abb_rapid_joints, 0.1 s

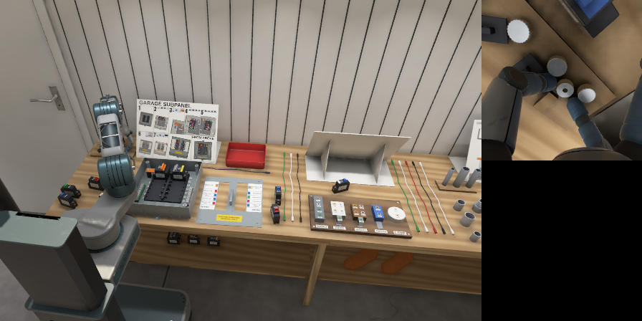R joints 10 -36 61 60 0 59 114, 683 198 830, 0 0 -100, 4 -100 0, 26, tips 0 -22 158, 124 0 138, 0 23 157, -124 0 138. Torso joints 598. Base. Camera -621 -589 1939, 76 9 -65, 13 -99 1
MoveAbsJ [9.6,-35.7,60.8,59.6,0.1,59.5,113.8], vmax, fine, tool0;
g_MoveTo 26.3;
Set_thumb [0.0,-22.4,157.7];
Set_index [124.1,0.0,137.9];
Set_middle [0.0,22.9,157.1];
Set_ring [-124.4,0.0,137.7];
Set_torso [597.6];
Set_base [0.0,0.0,0.0];

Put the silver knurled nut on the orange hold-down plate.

MoveAbsJ [9.4,-35.4,61.2,59.3,0.1,59.4,113.6], vmax, fine, tool0;
g_MoveTo 16.6;
Set_thumb [0.0,-16.8,156.9];
Set_index [124.5,0.0,138.0];
Set_middle [0.0,19.0,157.0];
Set_ring [-124.1,0.0,137.5];
